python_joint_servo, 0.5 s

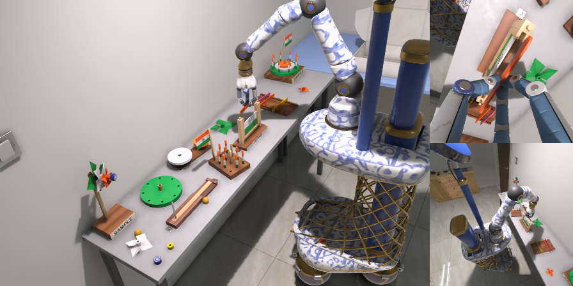R joints 2 22 17 110 -9 49 21, 473 88 188, 0 0 -100, 100 -2 0, 0, tips 0 -8 146, 5 4 146, -5 5 145. Torso joints 526. Base. Camera -322 1402 1106, 49 -64 -59, -83 -54 -11
arm.servo_j([0.036, 0.386, 0.301, 1.923, -0.155, 0.856, 0.369])
arm.gripper.move(0.000)
arm.move_thumb(0.000, -0.008, 0.146)
arm.move_index(0.005, 0.004, 0.146)
arm.move_middle(-0.005, 0.005, 0.145)
torso.move(0.526)
base.move(0.000, 0.000, 0.000)

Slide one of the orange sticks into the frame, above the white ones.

arm.servo_j([0.026, 0.421, 0.287, 1.955, -0.169, 0.788, 0.389])
arm.gripper.move(0.037)
arm.move_thumb(-0.001, 0.020, 0.126)
arm.move_index(-0.024, -0.019, 0.115)
arm.move_middle(0.026, -0.014, 0.115)
